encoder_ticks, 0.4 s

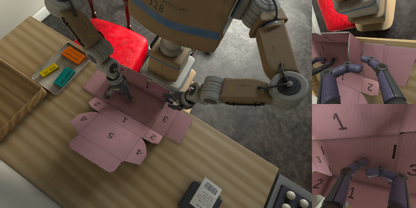R joints 91 10 -121 92 -41 1 -90, 373 -43 18, 1 32 -95, -14 -94 -31, 0, tips 0 1 146, 0 11 108. L joints 93 38 -116 118 -46 -4 74, 317 147 59, -1 -38 -93, 3 93 -38, 0, tips 0 -1 146, 0 -11 108. Torso joints 512. Base. Camera 698 216 945, -37 -13 -92, -48 88 6
3085,2158,674,3092,1583,2060,1027,0,0,1,146,0,11,108,3109,2478,732,3393,1526,2001,2888,0,0,-1,146,0,-11,108,512,0,0,2048

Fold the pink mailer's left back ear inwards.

3066,2148,664,3070,1591,2062,1015,2,0,-8,151,0,11,108,3107,2474,727,3388,1530,2000,2885,0,0,-1,146,0,-12,109,514,0,0,2048
